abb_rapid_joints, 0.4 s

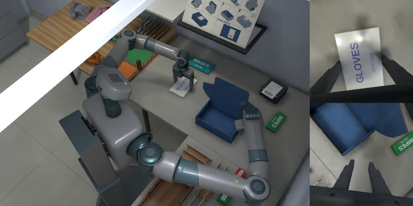R joints 85 59 -84 112 83 -78 -8, 610 -302 154, 22 16 -96, 86 -50 12, 40. L joints 81 41 -97 97 81 -78 75, 620 239 14, 0 0 -100, 31 -95 0, 108. Torso joints 692. Base. Camera -160 -777 1598, 28 52 -81, 81 -57 -8
T_ROB_R: MoveAbsJ [85.0,58.9,-83.5,111.8,83.5,-77.9,-7.6], vmax, fine, tool0;
T_ROB_R: g_MoveTo 39.6;
T_ROB_L: MoveAbsJ [81.1,41.1,-97.1,96.8,81.4,-77.9,75.1], vmax, fine, tool0;
T_ROB_L: g_MoveTo 108.3;
Set_torso [692.4];
Set_base [0.0,0.0,0.0];

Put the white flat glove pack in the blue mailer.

T_ROB_R: MoveAbsJ [85.0,58.9,-83.5,111.8,83.4,-77.9,-7.6], vmax, fine, tool0;
T_ROB_L: MoveAbsJ [85.4,39.9,-96.8,104.8,83.7,-81.4,74.4], vmax, fine, tool0;
T_ROB_L: g_MoveTo 102.4;
Set_base [0.0,-0.1,0.0];
